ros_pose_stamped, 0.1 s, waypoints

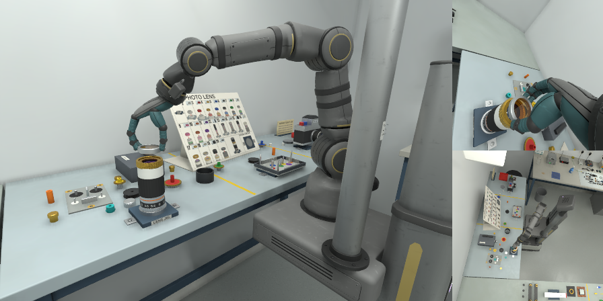R 292 412 174, 0 0 -100, 77 64 0, 45, tips 13 8 104, 21 66 105, 5 67 105. Base. Camera -224 624 314, 73 -63 -27, -65 -76 2
pose: {position: {x: 0.2921, y: 0.4124, z: 0.1739}, orientation: {x: -0.425, y: -0.905, z: 0.001, w: 0.001}}
gripper: {position: 0.0452}
thumb: {thumb_x: 0.0133, thumb_y: 0.0084, thumb_z: 0.1044}
index: {index_x: 0.0207, index_y: 0.0658, index_z: 0.1051}
middle: {middle_x: 0.0052, middle_y: 0.0665, middle_z: 0.1053}
base: {forward: 0.0000, left: 0.0000, turn_left: 0.000}

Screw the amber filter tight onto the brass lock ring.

pose: {position: {x: 0.2935, y: 0.4148, z: 0.1618}, orientation: {x: -0.425, y: -0.905, z: 0.001, w: 0.001}}
gripper: {position: 0.0317}
thumb: {thumb_x: 0.0148, thumb_y: 0.0364, thumb_z: 0.0985}
index: {index_x: 0.0190, index_y: 0.0512, index_z: 0.1022}
middle: {middle_x: 0.0054, middle_y: 0.0529, middle_z: 0.1010}
